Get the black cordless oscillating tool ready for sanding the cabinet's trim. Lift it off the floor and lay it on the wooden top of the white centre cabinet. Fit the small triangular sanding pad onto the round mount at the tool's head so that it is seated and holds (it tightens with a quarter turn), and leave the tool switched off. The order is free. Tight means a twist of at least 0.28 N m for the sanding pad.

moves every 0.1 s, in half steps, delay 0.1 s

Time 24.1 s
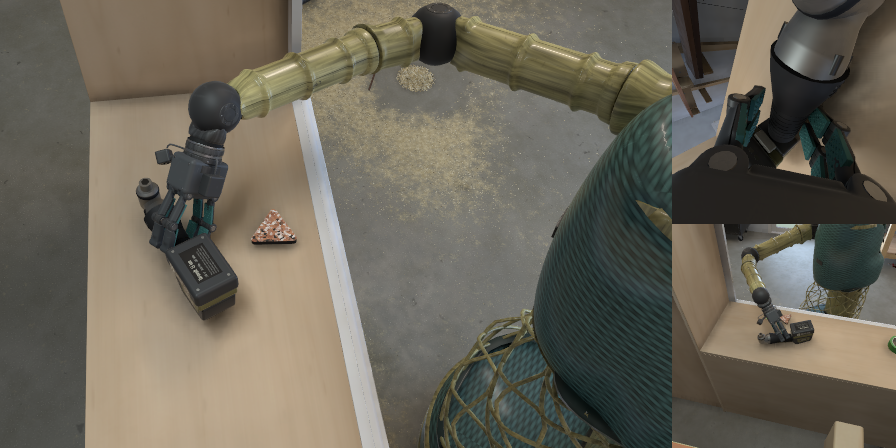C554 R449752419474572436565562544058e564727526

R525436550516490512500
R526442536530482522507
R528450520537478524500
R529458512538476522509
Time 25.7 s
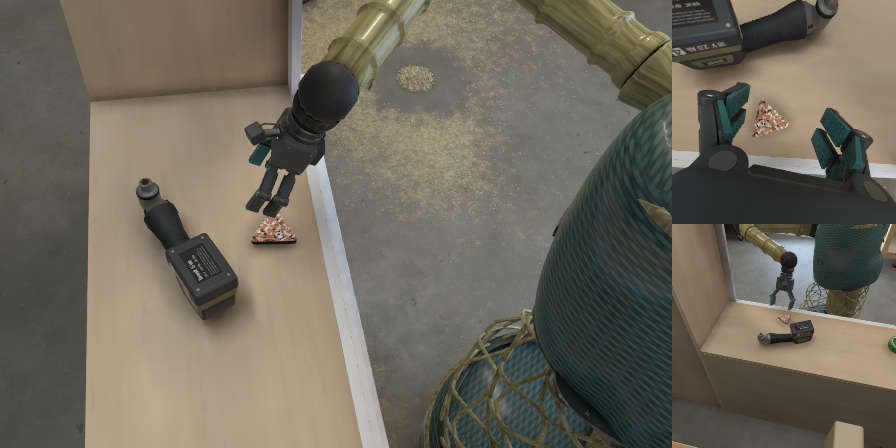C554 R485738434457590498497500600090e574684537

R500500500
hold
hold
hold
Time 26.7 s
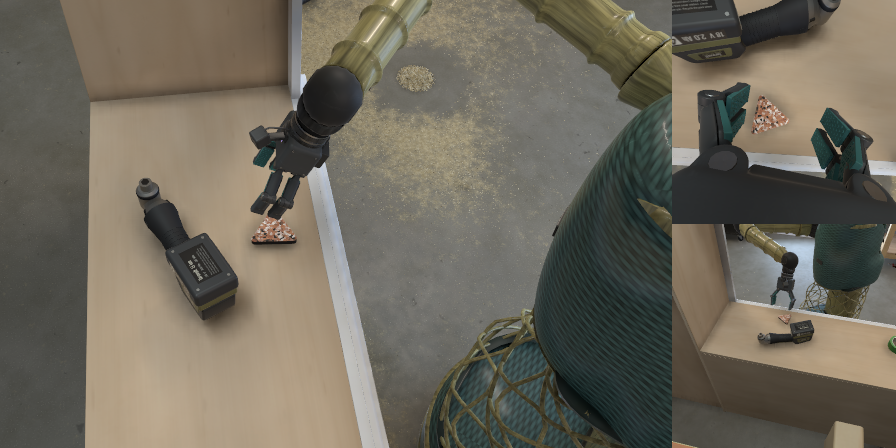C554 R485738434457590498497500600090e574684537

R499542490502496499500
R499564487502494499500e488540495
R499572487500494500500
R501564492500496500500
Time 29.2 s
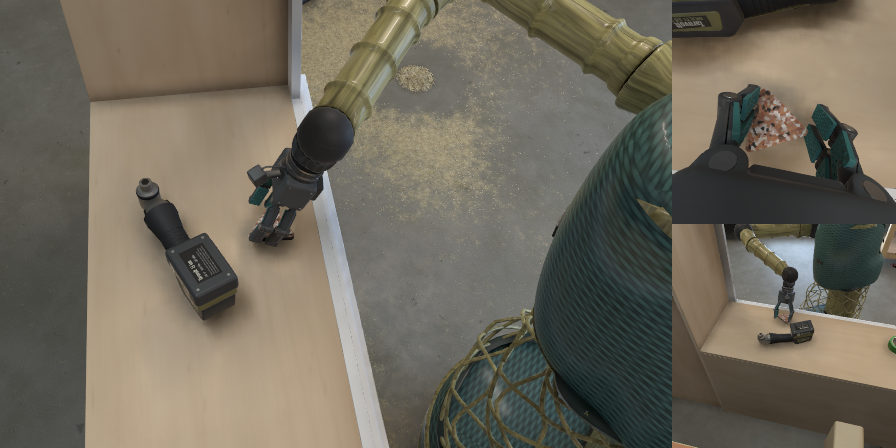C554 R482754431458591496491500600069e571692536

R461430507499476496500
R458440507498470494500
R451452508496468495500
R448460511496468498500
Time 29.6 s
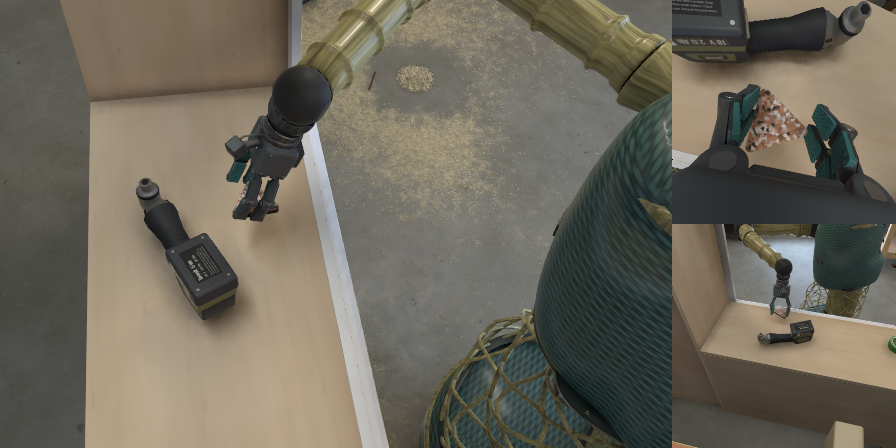C554 R474739433463592487472502596069e571689535

R443468510494466500500
R438476511494466500500e484522485
R434484512496468501500e480528480
R435488514497468503500e476530476
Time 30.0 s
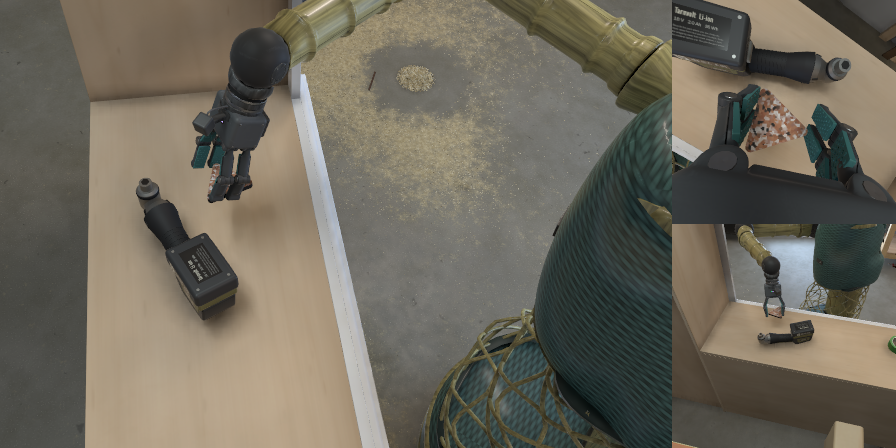C554 R461733436469592475448506585069e567693531

R434490512494468502500
R431492512494470502500
R440494510495480504500
R454496508498492504500
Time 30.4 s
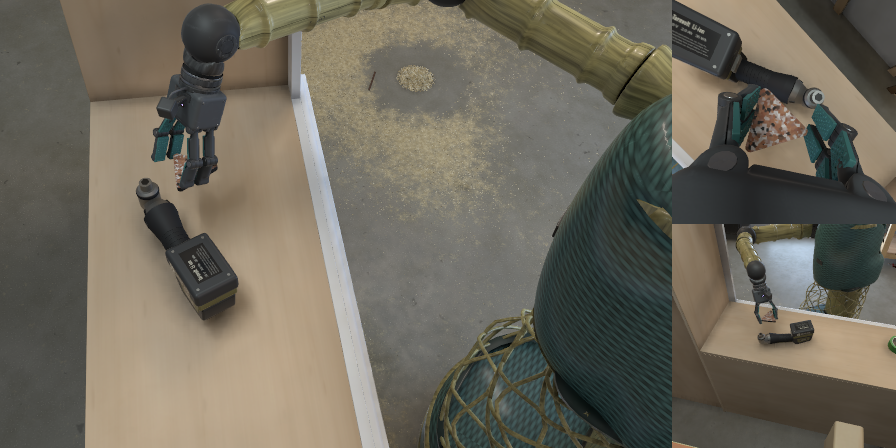C554 R446731439475590464430509571069e560698524

R476496505
R494498502501500502500
hold
hold
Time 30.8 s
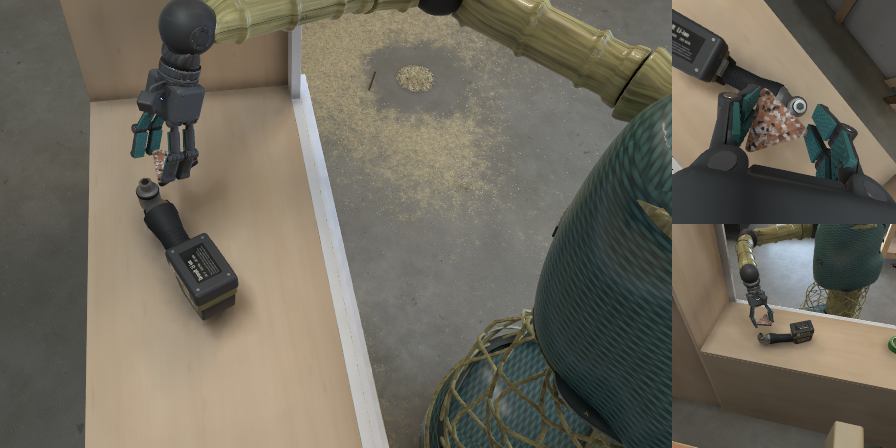C554 R441730440475590464428508569069e559698522

R475502498
R451506498
R441516496
R449524496498500501500
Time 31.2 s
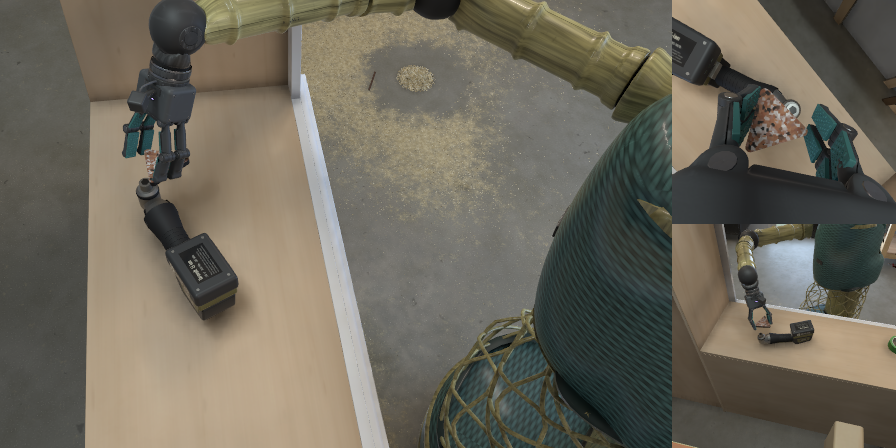C554 R434731440475590463428508569069e554699515

R469524498
R489522499
R500520497
R502518499
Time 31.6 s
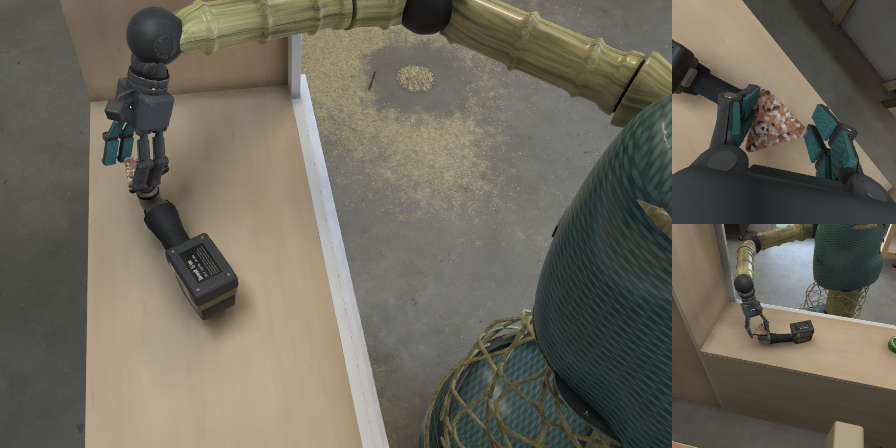C554 R428736440475589463428508569069e552702512

hold
R500504500
hold
hold
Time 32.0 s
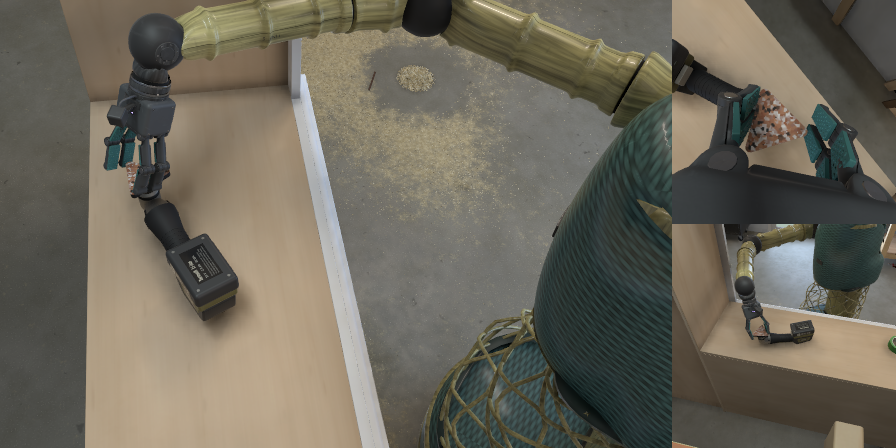C554 R429738440475589462428509569069e552702512

R500502500502510499500
R500502500502520499500
R500502503503526497500
R500502503503532497500
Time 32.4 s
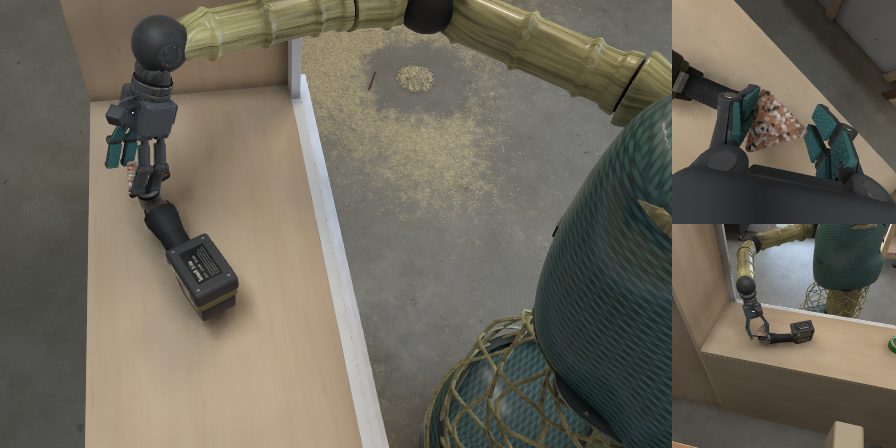C554 R428738440471590466437509577069e553700513

R501502504503536497500
R500502506503536497500
R501502504503534497500
R501502504503534497500
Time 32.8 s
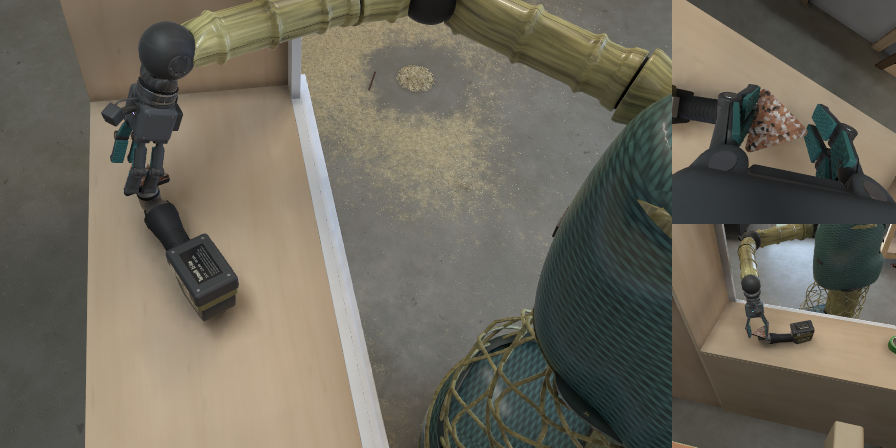C554 R429738441465591476460509591069e554696514

R502500506503536497500e500482497
R502500506503536497500
R501500507503534497500
R501500504503534497500
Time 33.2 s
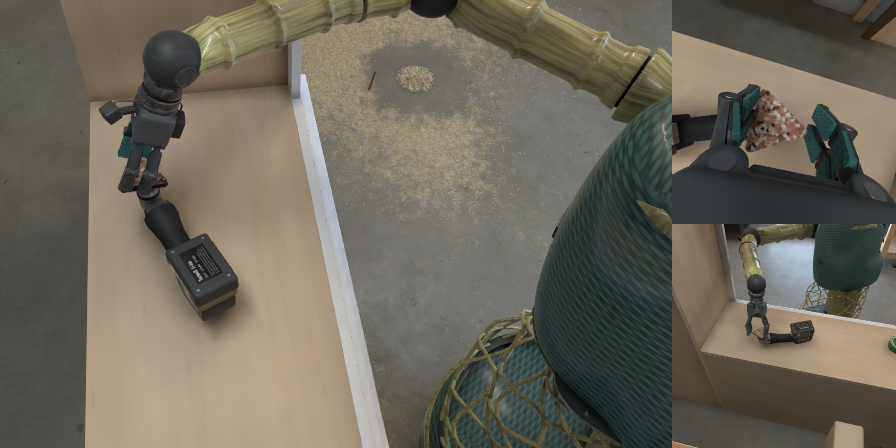C554 R429739442463592487487508599069e554692513

R502500506503536497500
R502500506503536497500
R501500504503534497500
R501500504503534497500
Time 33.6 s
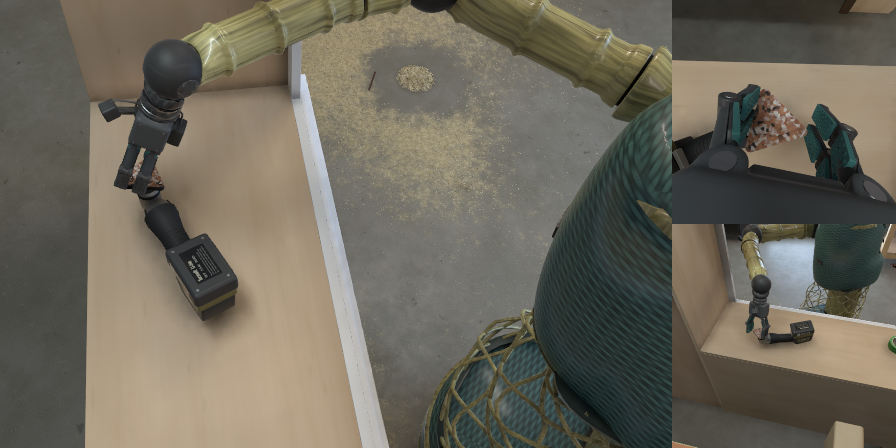C554 R430739443463593499514507599069e552687510

R501500504503536497500
R502500506503536497500
R502498506503536497500
R503498503503536497500
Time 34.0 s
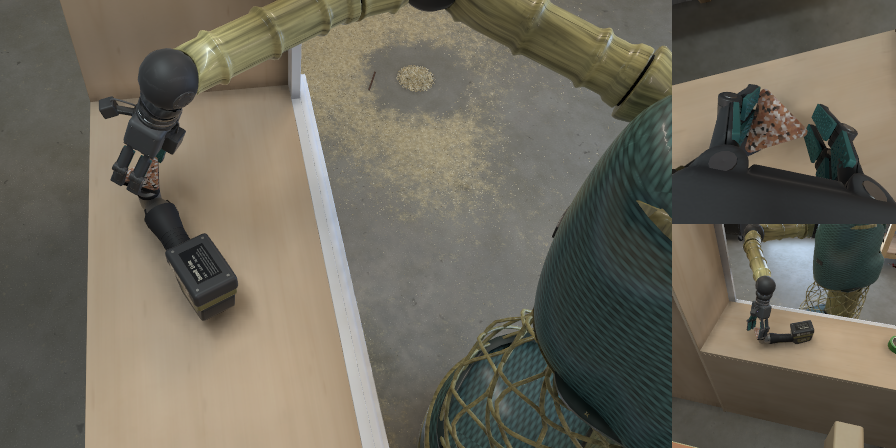C554 R431739444466594510540505591069e551683505

R503498503503536497500
R504498502502534496500
R504498502502534496500
R503498500503532497500
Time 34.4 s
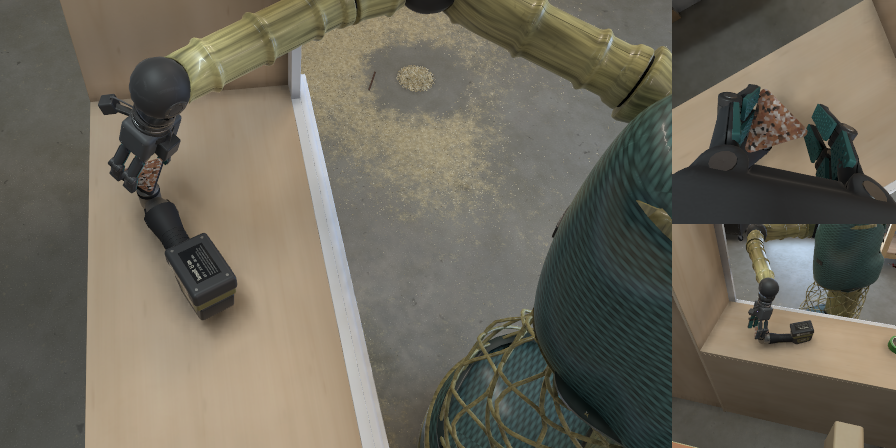C554 R431739444472594519562503578069e548681500

R501498502503528497500
R501498502503524497500
R501498502502520499500e491504484
R502498499502516499500
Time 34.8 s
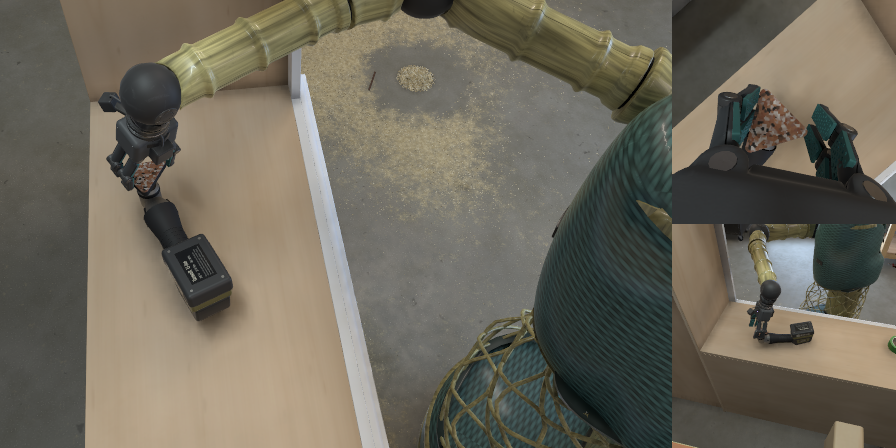C554 R432739445477594524575501566069e547681496

R502496496502510499500
R502492496
R500490497
R499490498
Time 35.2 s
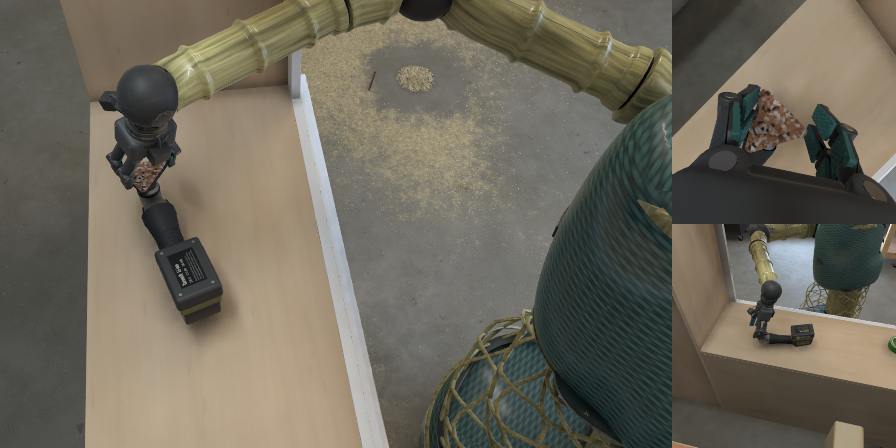C554 R432738444478594526577500564069e546680495

R499492498
hold
hold
R500500500
R498506501499502498521
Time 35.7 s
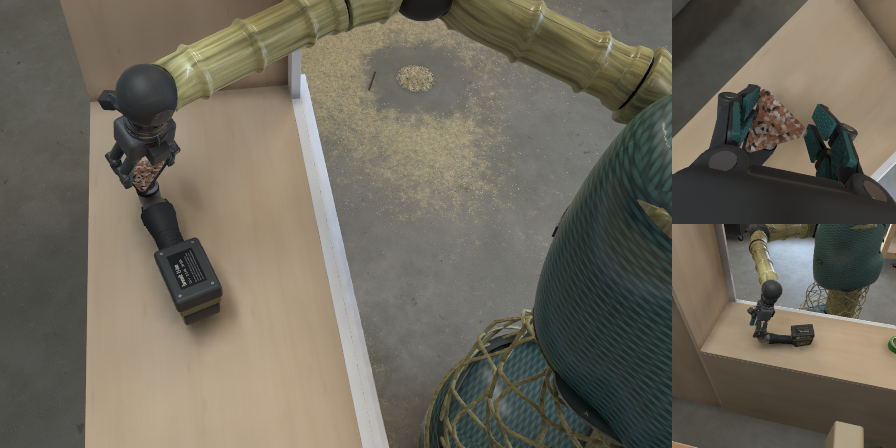C554 R432737444478594526577500564069e546680495

hold
R500502500
hold
R501496502
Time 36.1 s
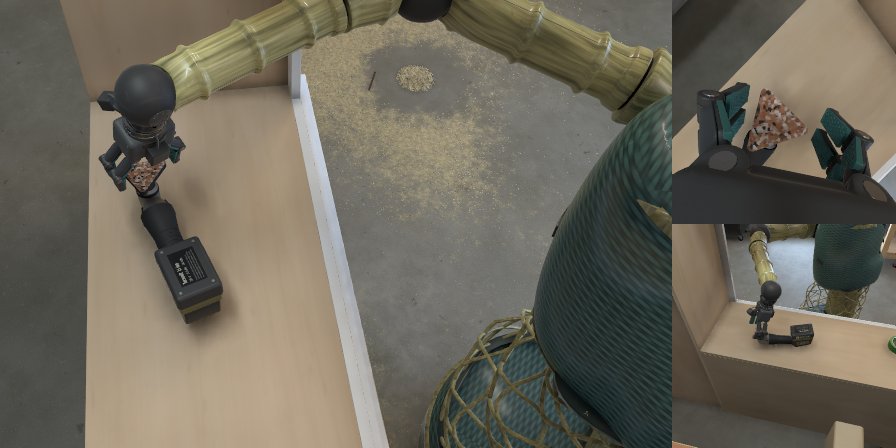C554 R432738445479594526577500563090e546681495

R500476500
R503452500
R512428505500492500500
R522416513499484498500
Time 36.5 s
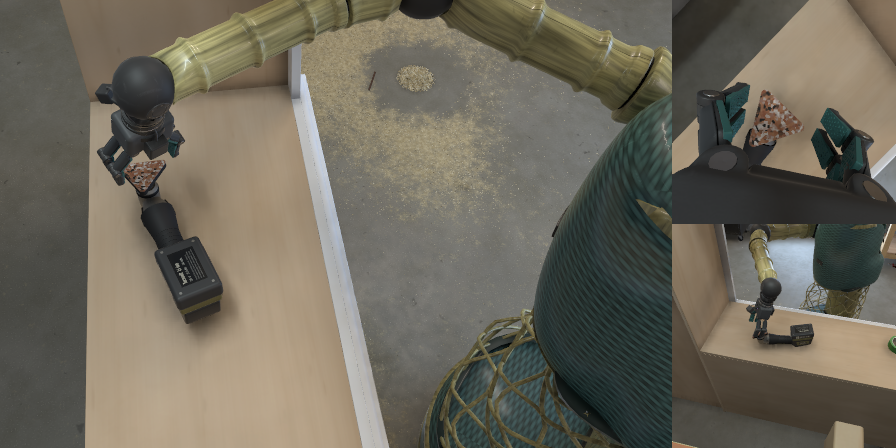C554 R432731445479594526577500564090e548675495

R531420521496470498500
R538438522497456497500
R544452526499450498500
R549460529499448498500
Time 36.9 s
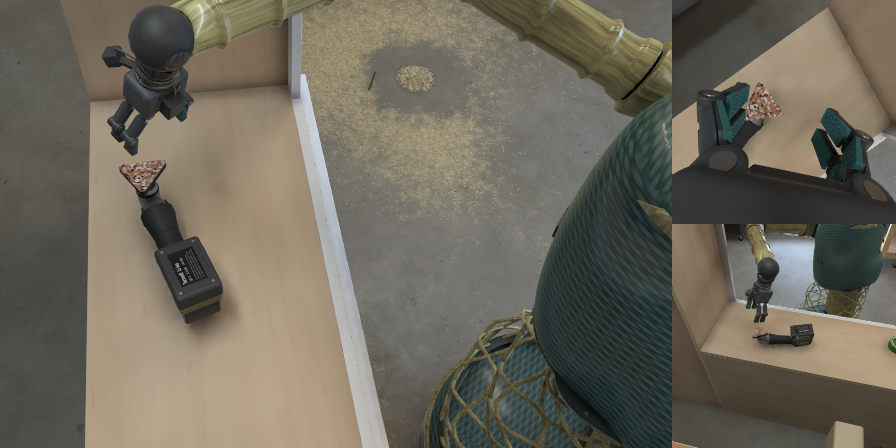C554 R440715449474595519558500582090e556669508

R553464531500448500500
R553470531498452501500e551504577
R548476527498464501500e542510564
R539482524500478500500
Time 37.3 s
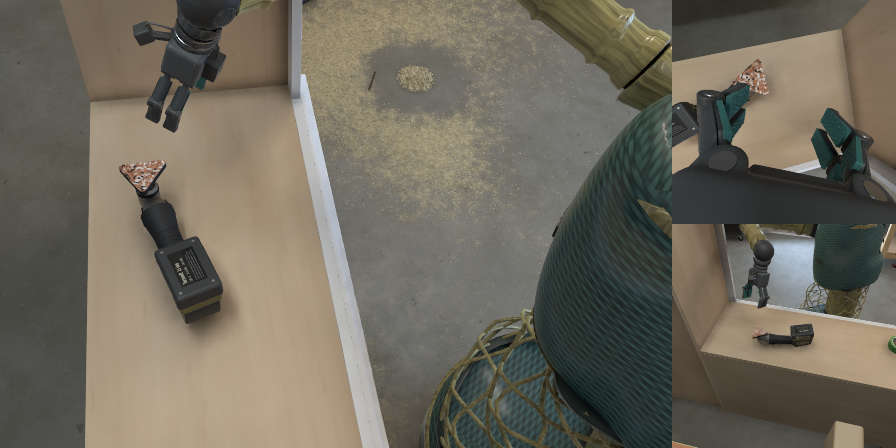C554 R451708456468594508524500597090e567668524

R522490513
hold
hold
hold
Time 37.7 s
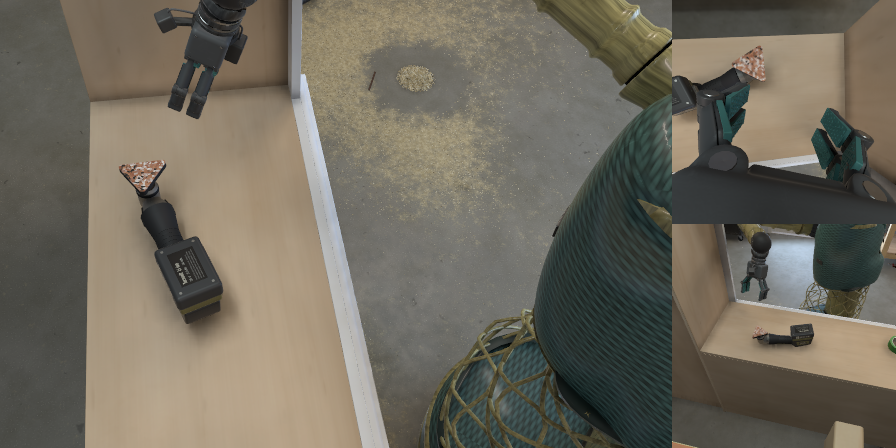C554 R455706458467594506518500598090e570668527

R500498500500500500500
hold
R500500500
hold
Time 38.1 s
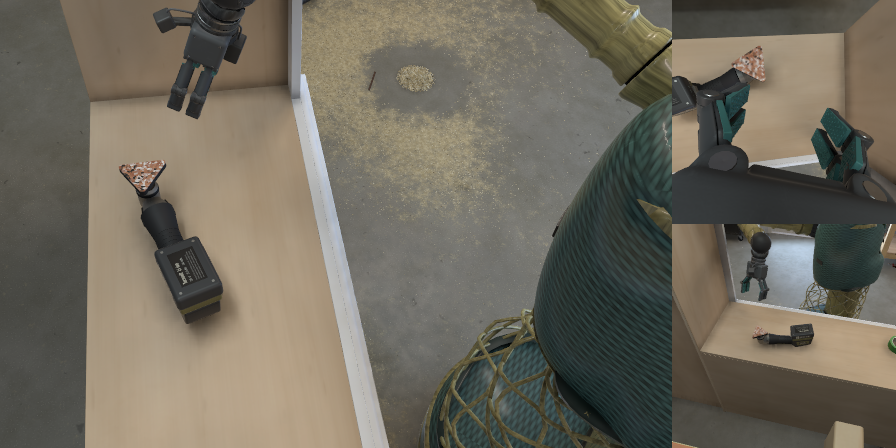C554 R455706458467594506518500598090e570668527

hold
hold
hold
hold
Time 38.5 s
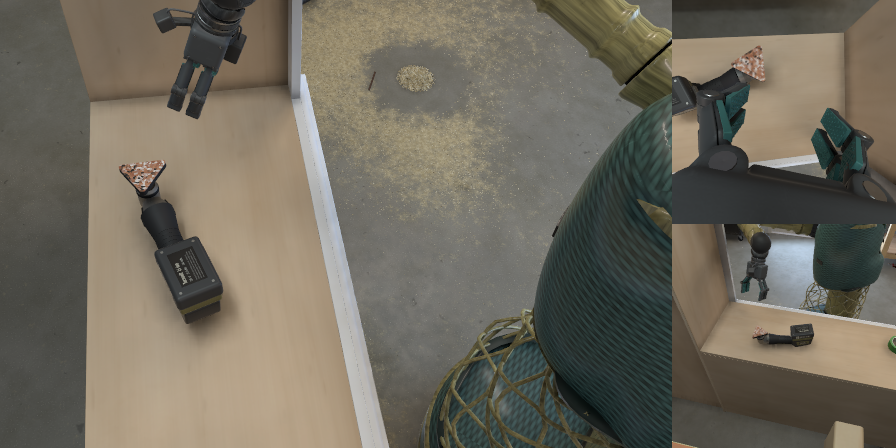C554 R455706458467594506518500598090e570668527

hold
hold
hold
hold
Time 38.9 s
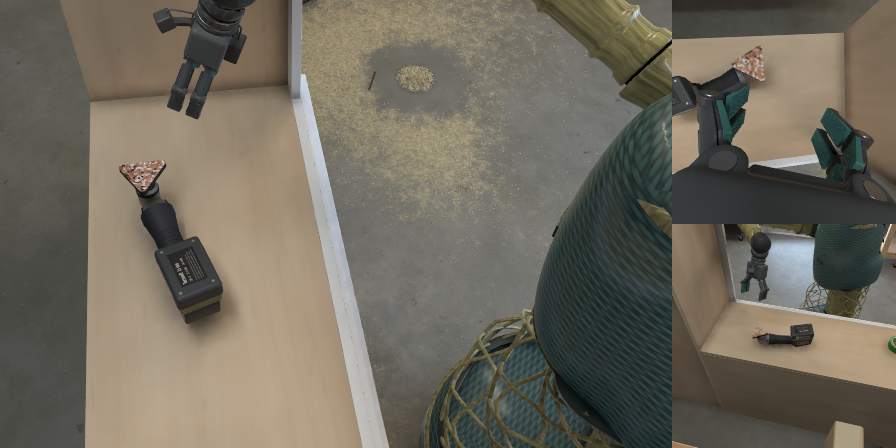C554 R455706458467594506518500598090e570668527

done
